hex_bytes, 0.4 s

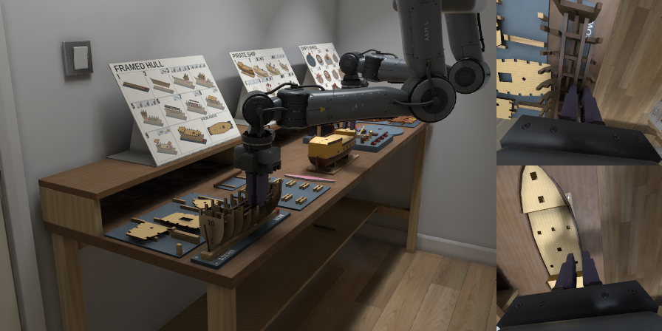R 340 334 1614, 0 100 -1, 86 0 -51, 16. L 18 383 1032, 0 100 0, 86 0 -51, 13. Base. Camera 1277, 0 28 96, 100 1 0

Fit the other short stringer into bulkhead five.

800800800800800800D458AB77462982880B800DD1800800800
